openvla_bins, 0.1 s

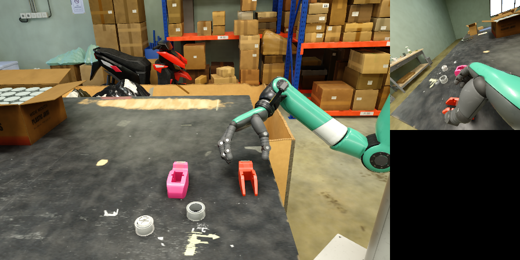R 153 74 829, 1 91 -41, -100 2 3, 84, tips 22 6 153, 30 110 155, 6 110 154. Camera 508, -4 -91 -42

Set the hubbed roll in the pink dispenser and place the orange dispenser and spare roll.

129 132 128 128 128 128 176 128 131 128 128 127 129 128 127 128
